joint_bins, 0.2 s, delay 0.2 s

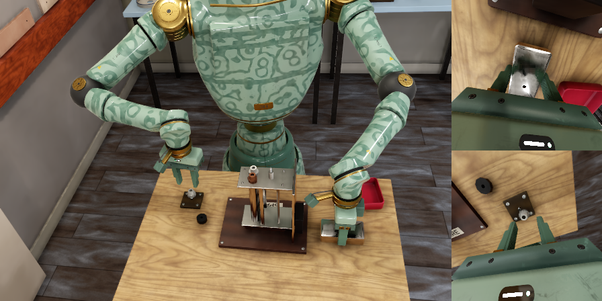R joints 57 59 -72 124 95 -104 -62, 371 -251 62, 0 1 -100, -38 -92 -1, 41. L joints 71 20 -77 65 95 -97 -29, 567 146 17, 0 0 -100, -98 22 0, 58. Torso joints 300. Camera 1248 -108 955, -74 -2 -67, 6 99 -10

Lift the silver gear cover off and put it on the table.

128 128 128 128 128 128 128 95 128 128 128 128 128 128 128 166 128
